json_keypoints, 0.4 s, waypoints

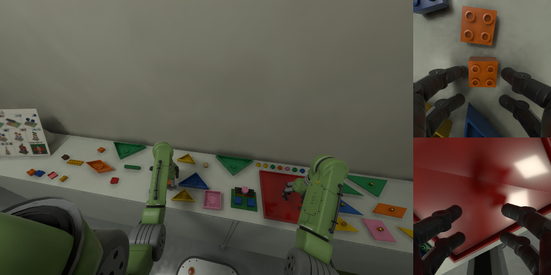R 439 -328 84, 0 0 -100, -53 -85 0, 44, tips 18 -30 146, 18 30 146, -18 29 146, -18 -29 146. L 455 267 21, 0 0 -100, 99 17 0, 42, tips 19 29 146, 18 -29 147, -18 -28 146, -18 29 146. Base. Camera 113 15 726, 71 13 -70, 18 -98 0
{"right": {"points": [439.1, -328.9, 203.5, 455.5, -301.3, 83.6, 421.9, -355.6, 83.5], "thumb": [18.1, -29.9, 146.0], "index": [18.4, 30.0, 146.5], "middle": [-18.4, 29.1, 146.4], "ring": [-18.4, -29.2, 146.2]}, "left": {"points": [455.2, 266.7, 141.5, 485.7, 272.0, 21.5, 424.8, 261.5, 21.5], "thumb": [18.6, 28.8, 146.4], "index": [18.4, -29.0, 146.8], "middle": [-18.4, -28.4, 146.1], "ring": [-18.4, 29.2, 146.4]}, "base": [0.0, 0.0, 0.000]}

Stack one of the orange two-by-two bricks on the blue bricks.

{"right": {"points": [439.3, -329.5, 203.2, 455.6, -302.2, 83.2, 422.2, -356.4, 83.2], "thumb": [18.1, -29.7, 146.0], "index": [18.4, 29.8, 146.5], "middle": [-18.4, 28.6, 146.4], "ring": [-18.4, -29.5, 146.3]}, "left": {"points": [455.0, 266.7, 141.3, 475.6, 269.9, 21.4, 435.1, 263.2, 21.2], "thumb": [18.6, 16.6, 146.4], "index": [18.4, -16.6, 146.8], "middle": [-18.4, -17.2, 146.1], "ring": [-18.4, 17.0, 146.4]}, "base": [0.0, -0.4, 0.000]}
